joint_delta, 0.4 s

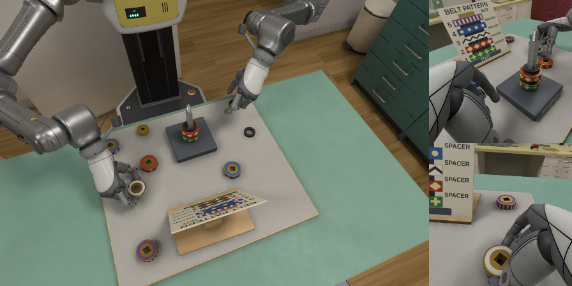R joints 52 55 -40 90 -122 58 -115, 730 -185 843, 12 49 -87, 97 -25 -1, 29, tips 14 19 125, 17 80 123, 7 47 76, -11 43 67. L joints 49 65 -39 128 77 -58 54, 573 131 918, -20 -46 -87, -91 42 -1, 39, tips 13 -13 128, 16 -89 129, 7 -47 80, -11 -43 71. Torso joints 582. Base. Camera 1077 -111 1561, -49 20 -84, 34 94 3

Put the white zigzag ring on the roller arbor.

R545499518520589541413485t500508497i501492498m500500496r500501496 L400578531517582562358499t500500500m500500499r500500500 B500500500
